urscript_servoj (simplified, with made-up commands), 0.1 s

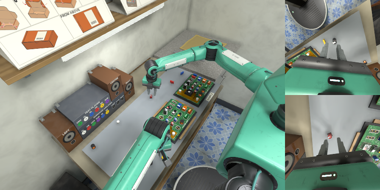R joints 87 31 -95 86 -92 84 127, 650 -147 72, -1 0 -100, -95 -32 1, 31. L joints 96 59 -89 142 -83 91 -138, 362 217 167, 0 0 -100, 66 75 0, 29. Torso joints 642. Base. Camera 199 467 867, 45 -52 -73, -78 -62 -4
right: servoj([1.5223, 0.5433, -1.6505, 1.5069, -1.5976, 1.4668, 2.2098])
right: rq_move(183)
left: servoj([1.6773, 1.0241, -1.5528, 2.4725, -1.4524, 1.5966, -2.4072])
left: rq_move(189)
set_torso([0.642])
set_base([0.000, 0.000, 0.0000])

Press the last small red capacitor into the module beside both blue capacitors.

right: servoj([1.5031, 0.5372, -1.6575, 1.4739, -1.6191, 1.4414, 2.2147])
left: servoj([1.6774, 1.0253, -1.5525, 2.4744, -1.4524, 1.5963, -2.4063])
